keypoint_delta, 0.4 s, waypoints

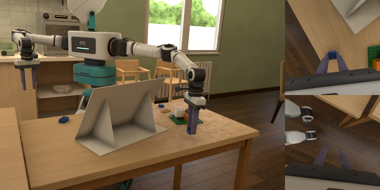R -658 355 1414, 0 100 0, -70 0 -72, 46. L 247 436 1057, -1 100 0, -23 0 97, 30. Base. Camera 482, 1 26 97, 100 -4 0

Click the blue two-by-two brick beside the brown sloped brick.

R500500500 L416457456515499472489500530 B500500500
